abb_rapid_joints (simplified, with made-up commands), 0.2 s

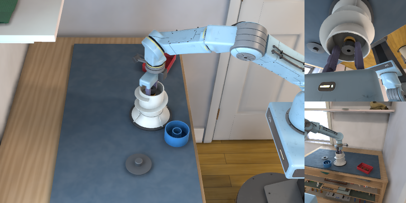R joints -16 51 -44 82 17 73 156, 647 -84 150, 0 0 -100, -51 -86 0, 39. Torso joints 529. Base. Camera 731 1052 1158, -5 -72 -69, -100 4 4
MoveAbsJ [-16.4,50.8,-44.1,82.1,17.1,73.2,155.7], v10, fine, tool0;
g_MoveTo 38.5;
Set_torso [528.9];
Set_base [0.0,0.0,0.0];

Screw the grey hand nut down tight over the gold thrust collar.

MoveAbsJ [-15.8,50.6,-43.3,81.9,16.5,73.0,153.6], v20, fine, tool0;
Set_base [-0.1,0.0,0.0];
